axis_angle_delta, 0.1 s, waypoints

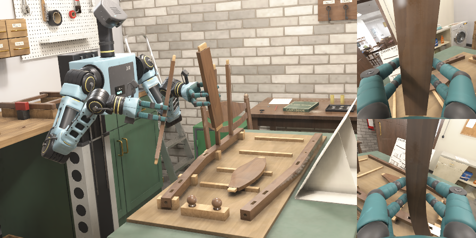R 497 -357 284, 90 37 -24, 43 -88 22, 29, tips 18 -22 130, 19 23 130, -19 24 131, -19 -23 130. L 548 -64 291, 95 -29 -8, -30 -90 -30, 48, tips 19 31 130, 19 -33 131, -19 -33 131, -19 31 131. Base. Camera 1220 -1684 599, -44 87 -22, 90 44 -7

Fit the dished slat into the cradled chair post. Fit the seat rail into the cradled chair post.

right position: 1.6 0.5 -2.3; rotation: 0.58 -0.47 -0.66 12.1; gripper: 1.4; thumb: 0.0 2.8 -1.3; index: 0.0 -4.3 -2.7; middle: 0.0 -4.5 -2.8; ring: 0.0 4.3 -2.7
left position: -1.8 -0.1 -3.5; rotation: -0.72 -0.08 0.69 11.6; gripper: 3.3; thumb: 0.0 -3.1 -1.1; index: 0.0 4.9 -2.5; middle: 0.0 4.8 -2.5; ring: 0.0 -4.7 -2.4
base: -0.1 -0.1 0.0
